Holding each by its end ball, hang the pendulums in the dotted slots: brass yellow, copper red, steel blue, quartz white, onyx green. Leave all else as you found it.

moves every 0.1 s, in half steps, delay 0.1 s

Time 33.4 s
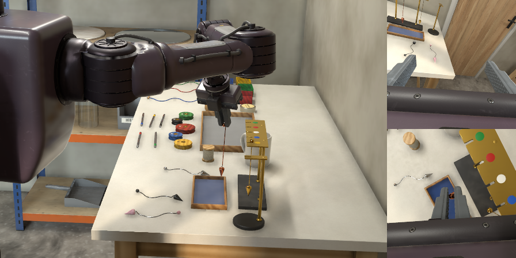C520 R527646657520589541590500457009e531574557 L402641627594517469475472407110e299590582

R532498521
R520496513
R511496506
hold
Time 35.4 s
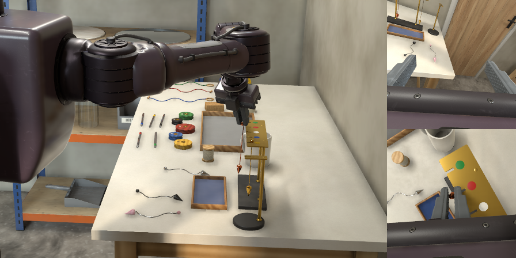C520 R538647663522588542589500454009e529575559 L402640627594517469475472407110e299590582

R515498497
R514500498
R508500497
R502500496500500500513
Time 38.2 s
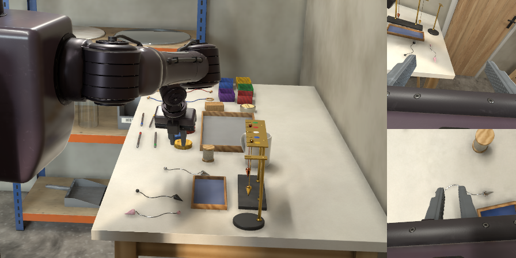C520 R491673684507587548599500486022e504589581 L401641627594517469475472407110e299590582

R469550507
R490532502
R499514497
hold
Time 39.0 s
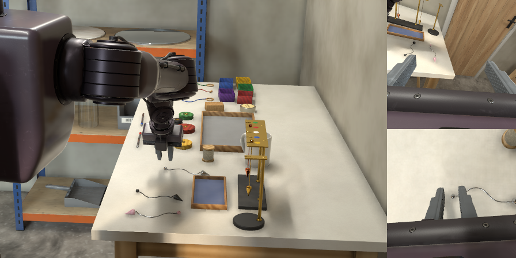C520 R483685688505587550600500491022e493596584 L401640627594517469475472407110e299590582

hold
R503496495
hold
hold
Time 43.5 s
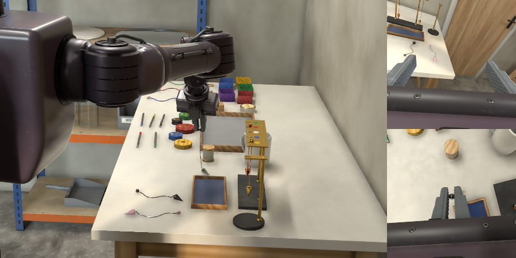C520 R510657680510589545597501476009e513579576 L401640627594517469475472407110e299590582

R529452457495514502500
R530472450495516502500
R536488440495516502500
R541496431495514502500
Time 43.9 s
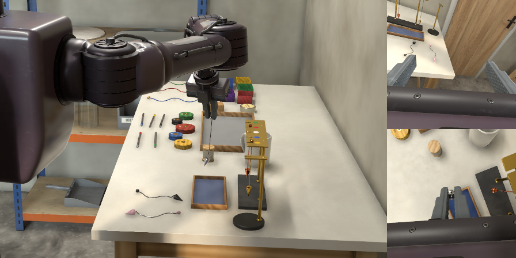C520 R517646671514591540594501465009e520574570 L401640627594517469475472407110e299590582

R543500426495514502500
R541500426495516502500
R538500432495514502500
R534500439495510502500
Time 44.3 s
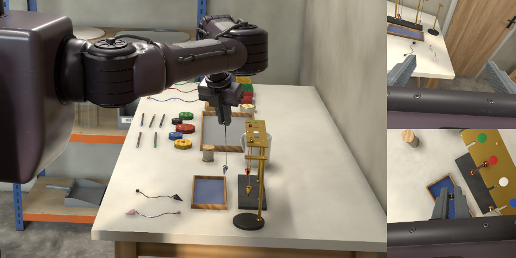C520 R526646656517592535589501455009e529574559 L402640627594517469475472407110e299590582

R529500449497508501500
R522498457497506501500e513494480
R517498468
R511498479
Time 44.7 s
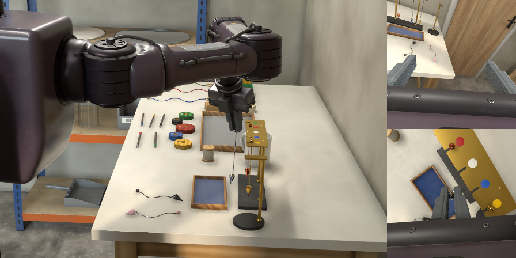C520 R533646645518593531586500449009e534573551 L402640627594517469475472407110e299590582

R505500487
hold
hold
hold
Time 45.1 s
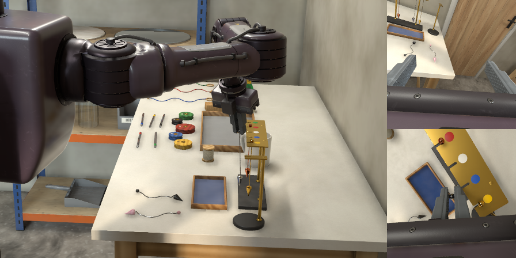C520 R534646642518593531586500449009e536573548 L402640627594517469475472407110e299590582

hold
R498498499
R497498501
R497498501
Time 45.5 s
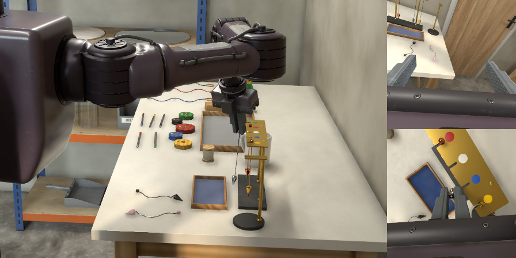C520 R534646642518593531586500449009e535573548 L402640627594517469475472407110e299590582

hold
hold
L499498497
R503500499
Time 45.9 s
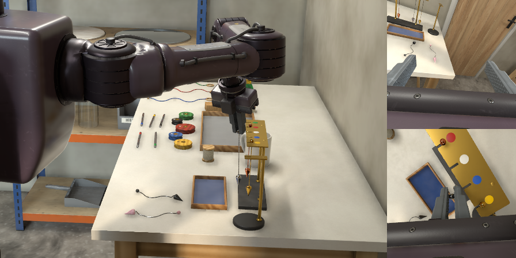C520 R534646643518593531586500449009e535573549 L402640627594517469475472407110e299590582

R510502498
R514504498
R519504499
R520502497
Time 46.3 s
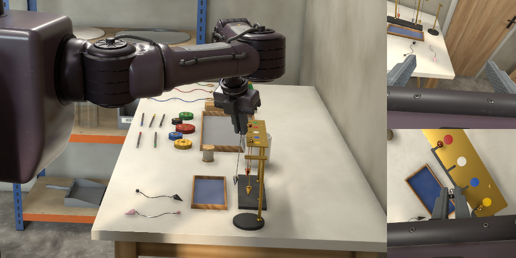C520 R536647643518593531586500449009e535573549 L401640627594517469475472407110e299590582

R518500496
R518498496
R515498497
R511500497
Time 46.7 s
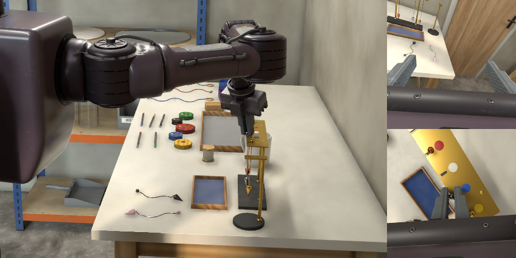C520 R540647643518593531586500449009e536574548 L402640627594517469475472407110e299590582

R506502497
R504500497500502500513
hold
hold
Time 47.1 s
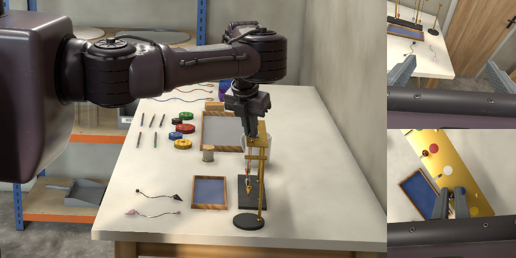C520 R542648643518593531586500448009e536574548 L402640627594517469475472407110e299590582

hold
hold
hold
hold
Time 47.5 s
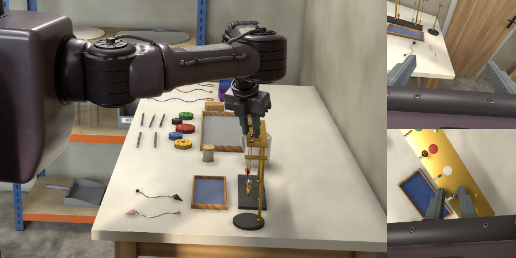C520 R542648643518593531585500448022e536574548 L402640627594517469475472407110e299590582

hold
hold
R494478495
R483460489
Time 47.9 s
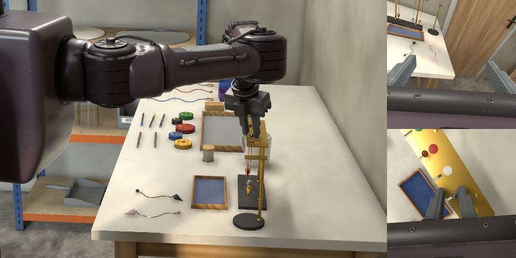C520 R542648643518593531586500448022e536574548 L402640627594517469475472407110e299590582

R459462474500498500500
R432478458
R418502450497496501500
R414528448497496501500
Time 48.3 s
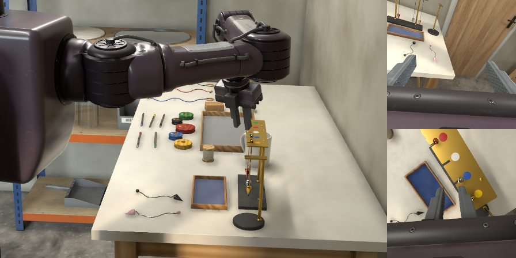C520 R533641638518593531586500449022e537572544 L402640627594517469475472407110e299590582

R418554453497496501500
R426570457496496503500e497512505
R432578458496496503500e497516510
R435580460497494501500
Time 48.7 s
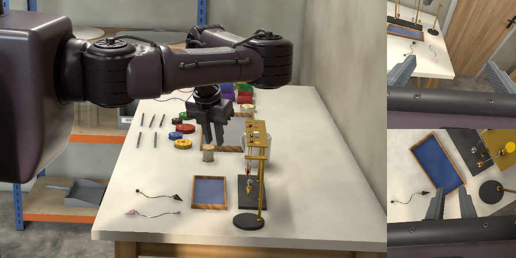C520 R516652628517594529588500452022e538575543 L401640627594517469475472407110e299590582

R439584461
R443584466499496502500
R450586470498496504500
R462584473
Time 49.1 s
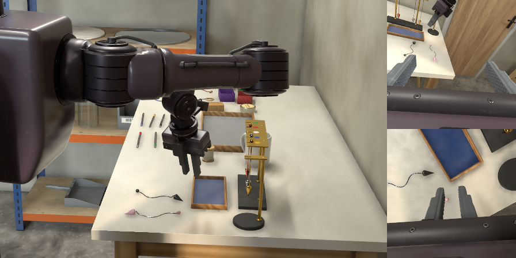C520 R502670620515595529589499455022e537581545 L401640627594517469475472407110e299590582

R477564484499498502500
R490542493
R496518498
R499504497
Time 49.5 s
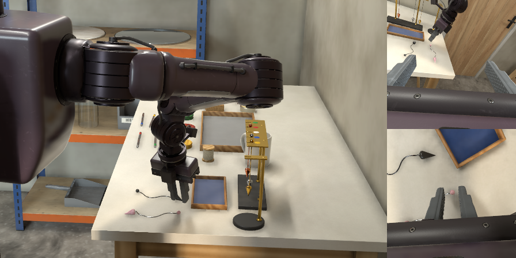C520 R497685616514595527590500456022e535587548 L401640627594517469475472407110e299590582

hold
hold
R501500498
R501510498
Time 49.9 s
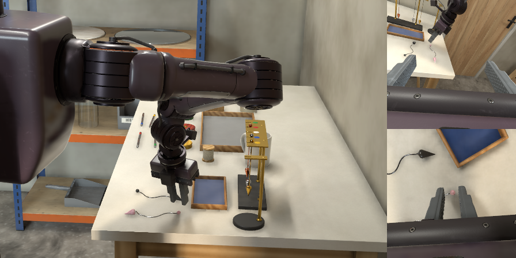C520 R497686616513595528590500456022e535588548 L401640627594517469475472407110e299590582

R502522496
R504526497
R501524498e494504511
R499518497
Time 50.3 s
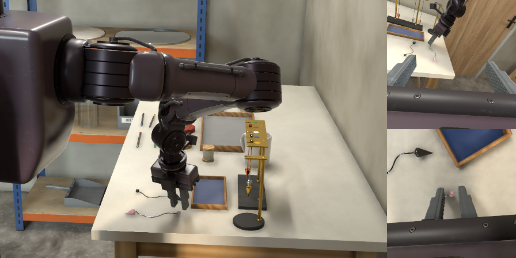C520 R497690616513595527590500456022e534589548 L401640627594517469475472407110e299590582

R500510500
hold
R499500497
R499500497500500500485
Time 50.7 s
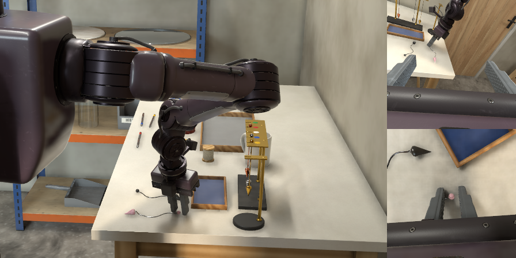C520 R497693616513595528590500456022e534589549 L401640627594517469475472407110e299590582

hold
hold
hold
hold
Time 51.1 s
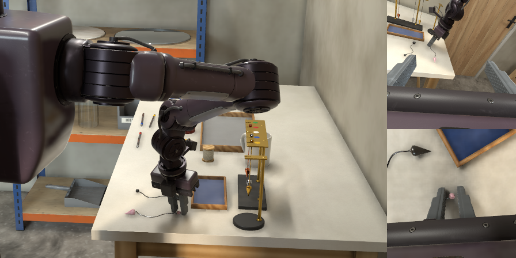C520 R497693616513595528590500456011e534590550 L401640627594517469475472407110e299590582

hold
hold
R501498498501500498497
hold
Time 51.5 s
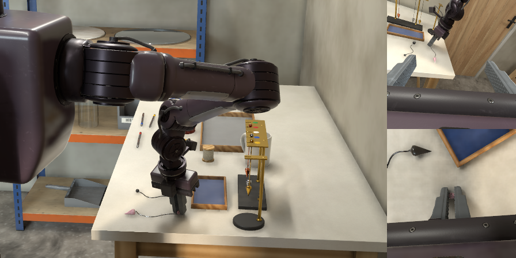C520 R497693616513595527590500456009e534590550 L401640627594517469475472407110e299590582

hold
hold
hold
R496490498
R490476497
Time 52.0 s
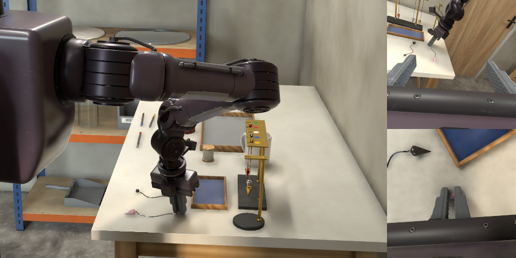C520 R497693616514595528590500456009e534590550 L401640627594517469475472407110e299590582

R477454497
R460438495
R443426493
R432420492500498500500
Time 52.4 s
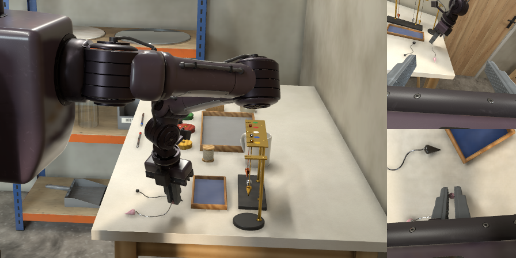C520 R492684616514595528590500456009e534587551 L402640627594517469475472407110e299590582

R427418493500496500500e475468548
R429418494e468448558
R439418495501498498500e464426551 Le503502506
R457418500503496499500e467414537
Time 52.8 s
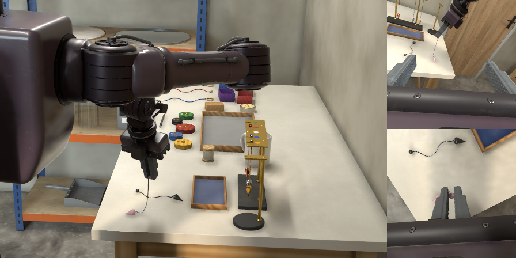C520 R476666615513595529591500458009e529580560 L401640627594517469475472407110e299590582

R487424507e481416510
R518434514500498500500e495428488
R543454522501496498500e509452473
R559472533e518480469
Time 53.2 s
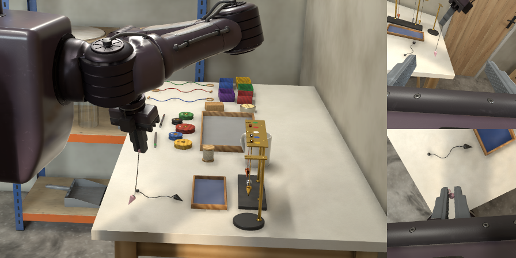C520 R473650617514594530592500460009e525562562 L401641627594517469475472407110e299590582

R575488542502496501500e526500464
R584496546502496501500
R590498547503496499500
R594498549
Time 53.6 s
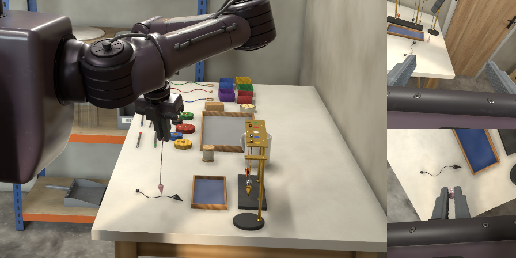C520 R488646626513594532593500462009e530560554 L401640627594517469475472407110e299590582

R596498550503498499500
R593498551503496499500
R593498551
R590498549503498499500
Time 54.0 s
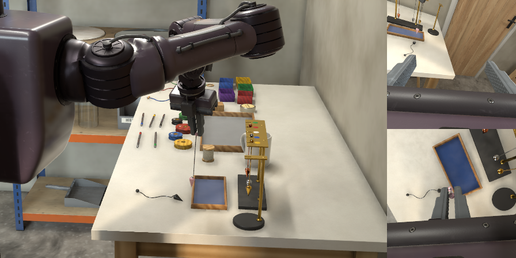C520 R509646637512594533594500465009e533562550 L401640627594517469475472407110e299590582

R582498545503496499500
R573498538
R559498531
R546496524503500499500
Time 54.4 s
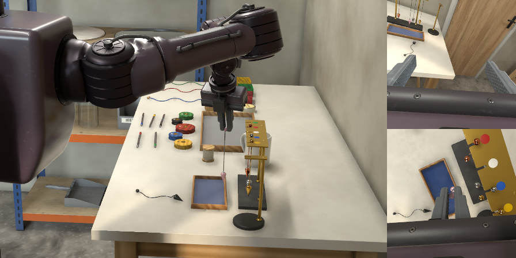C520 R527646648512593534594500467009e532564552 L402640627594518469475472407110e299590582

R534496518
R524498510501500498500
R512498504
hold
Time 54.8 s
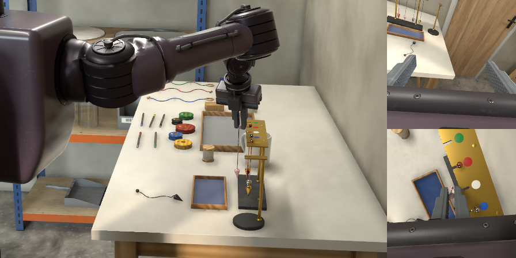C520 R536646652512593535594500467009e531564555 L402640627594517469475472407110e299590582

hold
R505500496
R512504495
R516504495
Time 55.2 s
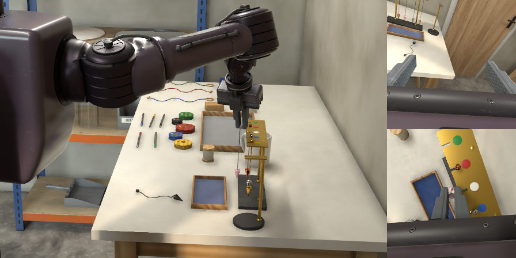C520 R537646652512593535594500467009e531565555 L401640627594517469475472407110e299590582

R517502498
R517500498
R517498498
R515498497
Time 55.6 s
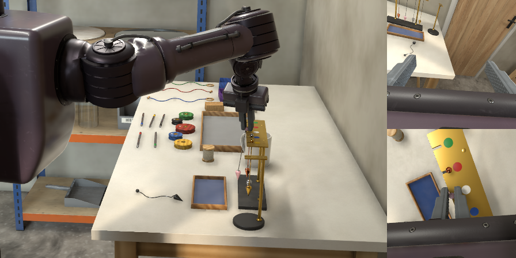C520 R540647652512593535594500467009e531565555 L402640627594517469475472407110e299590582

R513500496
R509500496
R504500497500500500513
hold
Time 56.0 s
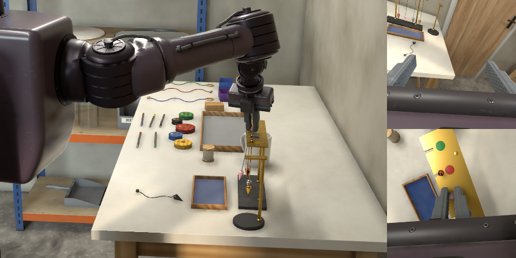C520 R543647652512593535594500467009e531566554 L402640627594517469475472407110e299590582

hold
hold
hold
hold
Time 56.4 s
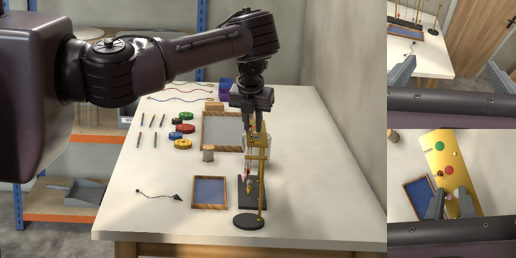C520 R544647652512593535594500467022e531566555 L402640627594517469475472407110e299590582

hold
R495482497
R487468495
R463478494500496500500
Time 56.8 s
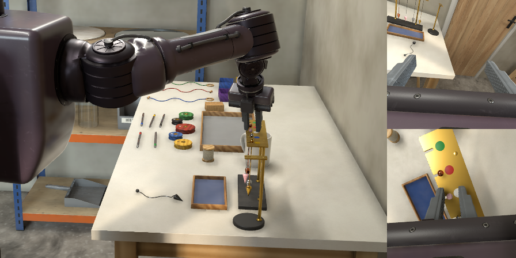C520 R543646652512593535594500467022e531565554 L402640627594517469475472407110e299590582

R438502493500492500500
R421522492500488500500
R412536492498484499500e491506518
R405544491497482501500e488508523
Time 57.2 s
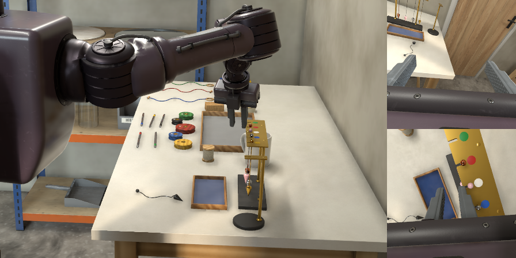C520 R531646651510593536596500472022e532565554 L401640627594517469475472407110e299590582

R405544491499480502500e488512523
R405544491500480500500e484512526
R406542489500480500500
R405540491499478502500
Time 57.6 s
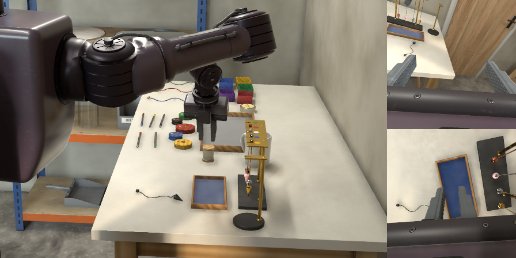C520 R511656650505593536599499487022e529566558 L401641627594517469475472407110e299590582

R407542492499480502500
R405544491498480499500
R406544489498480499500
R410546491499480502500
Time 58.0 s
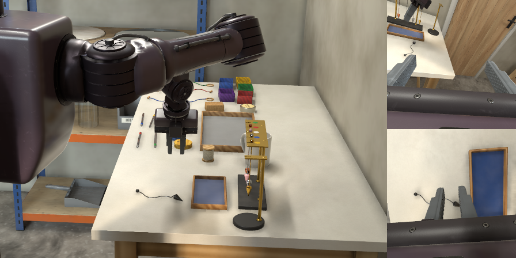C520 R490666648500594535600499502022e525570565 L401640627594517469475472407110e299590582

R414550491499482502500e461524540
R427556493500486500500e458528541
R442560495500490500500e462530534
R465550493500494500500
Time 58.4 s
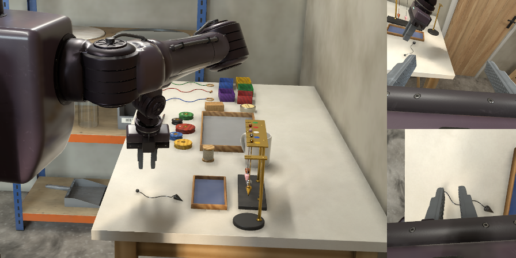C520 R471677647495594534599500516022e517575573 L401640627594517469475472407110e299590582

R487532495
R497516496
hold
hold
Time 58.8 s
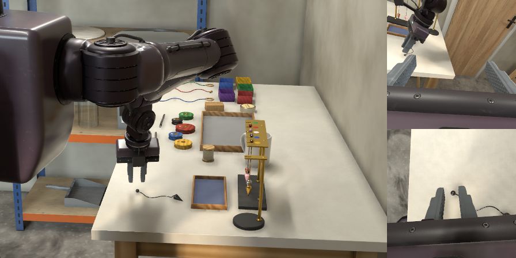C520 R466686647494594533598500518022e513580576 L401640627594517469475472407110e299590582

hold
hold
hold
R504498497
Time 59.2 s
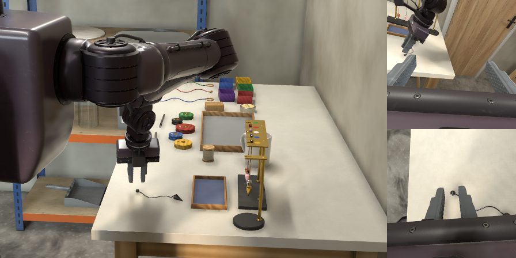C520 R466686647494594533598500518022e513580576 L401640627594517469475472407110e299590582

R505498498
hold
hold
hold
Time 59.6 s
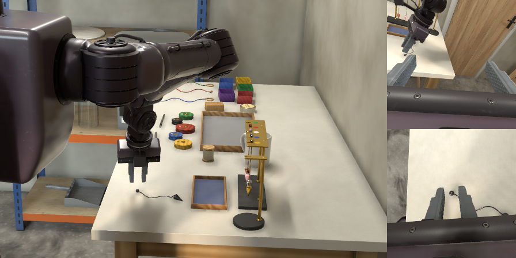C520 R467685647494594533598500518022e513580576 L401640627594517469475472407110e299590582

R499510497
R499522497
R501528498
R501526498
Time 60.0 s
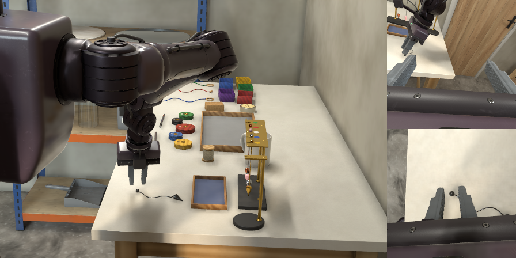C520 R466688647494594533598499518022e512581576 L401640627594517469475472407110e299590582

R501518498
R499512497
hold
hold
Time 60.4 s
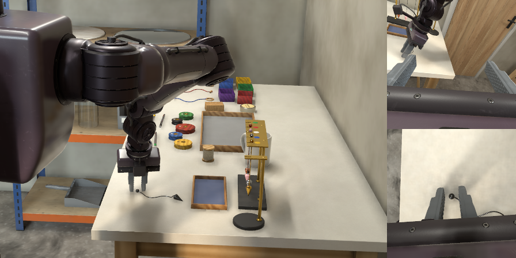C520 R466693647494594533598500518022e511584577 L401640627594517469475472407110e299590582

R502498496502500501485
hold
hold
hold
